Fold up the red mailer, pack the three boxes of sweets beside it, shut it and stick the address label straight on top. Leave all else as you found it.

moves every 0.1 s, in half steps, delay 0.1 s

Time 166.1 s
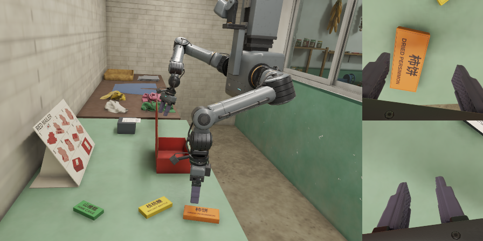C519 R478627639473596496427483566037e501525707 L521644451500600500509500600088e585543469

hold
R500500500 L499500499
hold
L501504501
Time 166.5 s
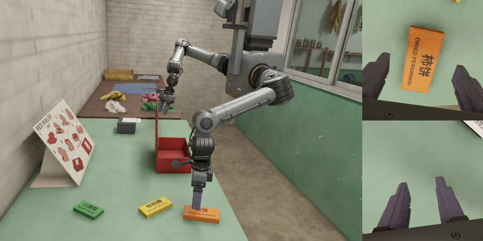C519 R477627643474597496424482562037e503528711 L522645447500600500510500599088e585544469

L513520499
Re500498500 L524538497500502500497e519526494
L530548497
L528548499
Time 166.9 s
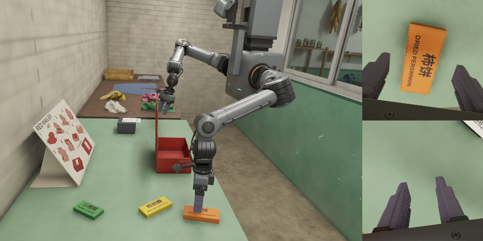C519 R477627643474597497424482562037e503528711 L524649446500600500511500599088e586547469

L517538498499502501500
L506528497
L500524500500500500500
L499522501
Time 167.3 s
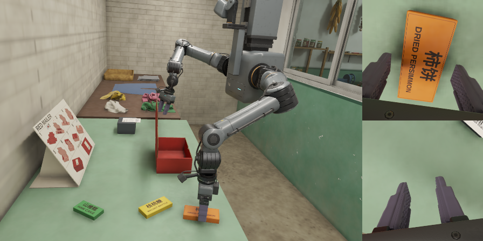C519 R477627643474597497424482562037e503527711 L528658446500600500512500599085e588550468

L500514500
hold
L500500500
L500500500500500500467
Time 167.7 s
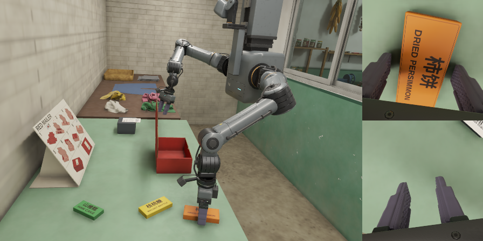C519 R477627643474597497424482562037e503527711 L528661446500600500512500599085e587551469

hold
L500500500
hold
hold
hold
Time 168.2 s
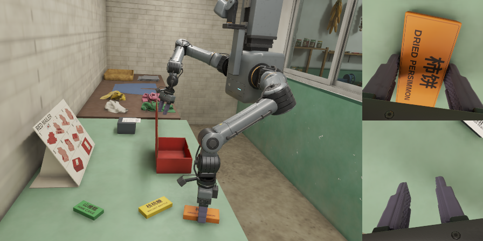C519 R477627643474597497424482562037e503527711 L528661446500600500512500599057e587551469

hold
L500500500500500500493
L500500500500500500504
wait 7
L499500499
hold
hold
hold
L500474500
L499446501
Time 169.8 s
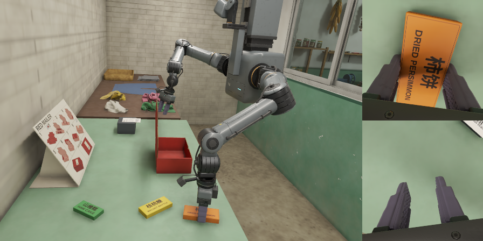C519 R477627643474597497424482562037e503527711 L528661446500600500512500599057e586551469

L497420500
L498408504500498500500
L495412518500490500500
L491430538501480499500
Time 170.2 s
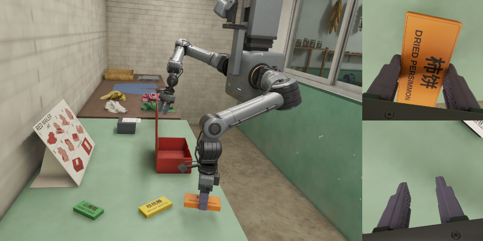C519 R477627643474597497424482562037e503528711 L528645446499600500511500599057e592546468

L482456564501460499500
L474478585500440500500e491490502
L472492600500432500500e476490506
R500500500 L470496605501430499500
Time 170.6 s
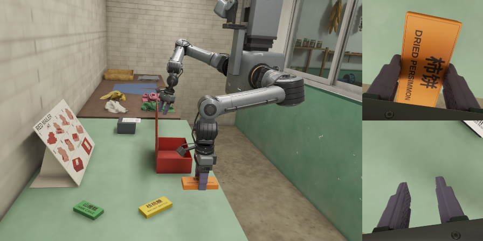C519 R477627643474597497424482562037e503528711 L524635460499600500482500598057e593543467

L469498606501430499500
L470500607501430499500
L470498607500428500500e447486516
L470498605500430500500e444482518
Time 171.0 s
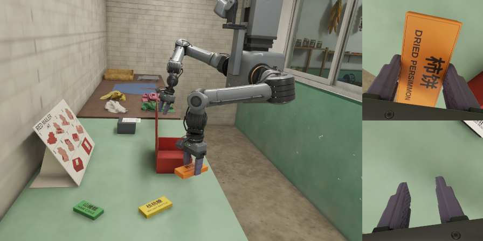C519 R477627643474597497424482562037e503528711 L517634483500600500435500576057e585543469

L470498605501430501500e438490524
L472500606503432500500e436484528
L469498609501444501500e429484537
L471498609500460500500
